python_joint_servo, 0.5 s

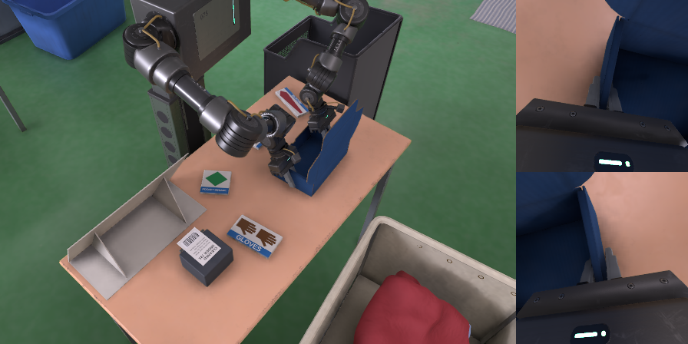R joints 78 11 -120 101 -59 -45 0, 502 -103 25, 45 0 -89, -2 -100 -1, 14. L joints 80 16 -124 104 -51 -45 -9, 509 139 28, 46 -2 -89, -3 -100 0, 9. Torso joints 816. Base. Camera 935 -927 1252, -36 51 -78, 82 57 -1
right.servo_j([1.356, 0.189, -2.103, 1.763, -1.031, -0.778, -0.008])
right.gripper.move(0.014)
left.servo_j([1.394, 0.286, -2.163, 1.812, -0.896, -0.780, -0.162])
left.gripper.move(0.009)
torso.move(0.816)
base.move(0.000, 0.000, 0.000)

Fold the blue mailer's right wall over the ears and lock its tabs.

right.servo_j([1.325, 0.194, -2.125, 1.729, -0.972, -0.811, -0.062])
left.servo_j([1.392, 0.287, -2.167, 1.808, -0.887, -0.789, -0.172])
left.gripper.move(0.006)
torso.move(0.814)
